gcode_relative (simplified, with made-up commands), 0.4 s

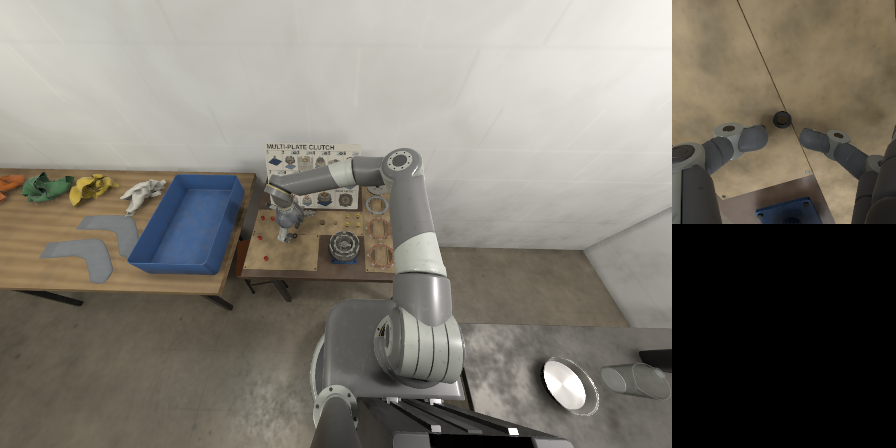R 512 357 35, 0 -1 -100, 91 -42 0, 31, tips 0 -28 158, 30 123 159, 0 26 160, -30 122 159. Camera 10 159 875, 55 1 -84, 3 -100 0

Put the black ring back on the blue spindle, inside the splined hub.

G91 G1 X-0.6 Y-0.2 Z-3.2 A0.0 B0.0 C0.0 S30.8
